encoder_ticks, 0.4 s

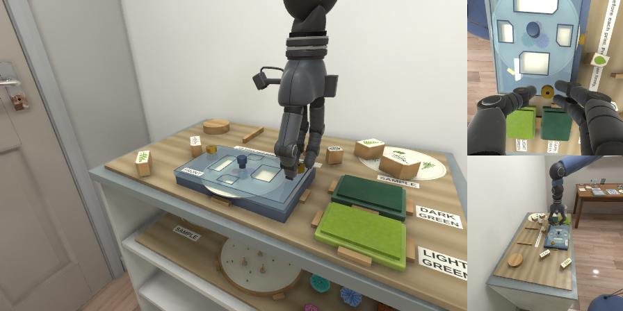R joints 84 60 -101 104 -75 -7 129, 691 -437 76, -1 0 -100, 100 8 -1, 32, tips 0 -28 176, 15 27 178, -15 27 178. Torso joints 811. Camera 321 -587 276, 70 57 -43, 61 -79 -5
3002,2730,895,3226,1197,1972,3511,32,0,-28,176,15,27,178,-15,27,178,811

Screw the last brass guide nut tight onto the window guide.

2976,2729,930,3222,1182,1961,3938,32,0,-28,176,15,27,178,-15,26,178,812
